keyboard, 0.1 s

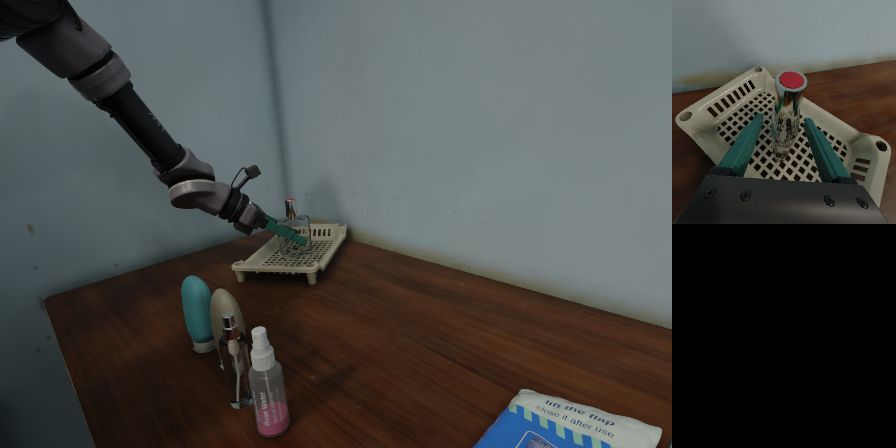R -110 268 821, 75 59 29, 36 0 -93, 60. Camera 1069, -2 29 96, 100 8 0

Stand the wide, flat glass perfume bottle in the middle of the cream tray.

> a13 r13 s5
